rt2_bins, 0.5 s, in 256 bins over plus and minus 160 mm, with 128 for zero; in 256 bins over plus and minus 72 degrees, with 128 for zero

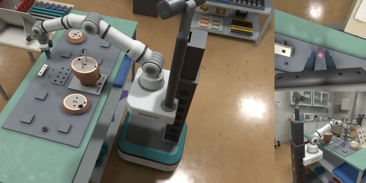R 762 -18 36, 0 -1 -100, 40 -92 0, 26. Base. Camera -98 1051 1293, 14 -59 -79, -96 -26 3

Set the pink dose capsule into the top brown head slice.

0 128 128 128 128 128 128 232 128 128 128
